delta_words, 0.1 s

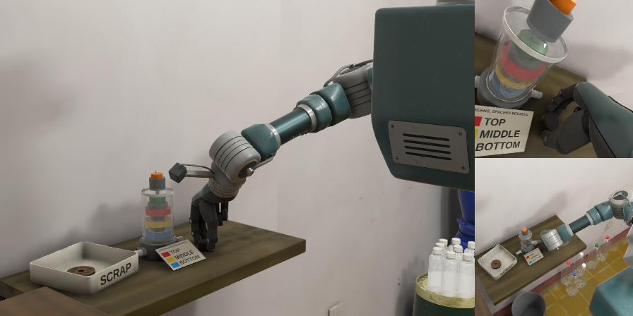R -61 394 1189, -1 100 4, -40 -4 92, 33, tips 15 23 124, 23 71 125, 7 71 125, -10 40 66, -21 39 59. Base. Camera 412, 0 19 98, 100 0 0

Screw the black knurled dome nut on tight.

R down 1 close 4t501505500i500498500m499498500r500500500l500500499 B500500500
